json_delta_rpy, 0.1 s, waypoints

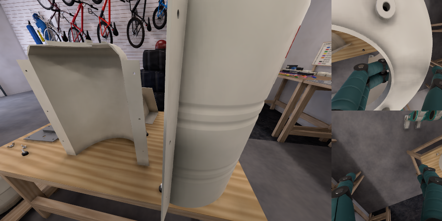R 388 -469 1139, 0 0 -100, 0 100 0, 126, tips 0 -75 146, 12 74 147, -12 74 147. L 511 110 1160, 4 -20 -98, 19 -96 21, 64, tips 0 96 132, 12 15 124, -12 16 124. Base. Head 36 26. Camera 183 54 1076, 73 53 -44, 59 -81 0

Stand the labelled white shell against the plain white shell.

{"right": {"position": {"x": -0.7, "y": -0.4, "z": 1.1}}, "left": {"position": {"x": -33.1, "y": -5.5, "z": 5.0}, "rotation": {"roll": 0.0, "pitch": -0.4, "yaw": -12.8}, "grip": 0.39, "thumb": {"thumb_x": 0.0, "thumb_y": 0.2, "thumb_z": -0.1}, "index": {"index_x": 0.0, "index_y": 4.2, "index_z": -4.9}, "middle": {"middle_x": 0.0, "middle_y": 4.0, "middle_z": -5.0}}, "base": {"forward": 0.0, "left": 0.3, "turn_left": 0.0}, "head": {"pan": -0.2, "tilt": 0.0}}
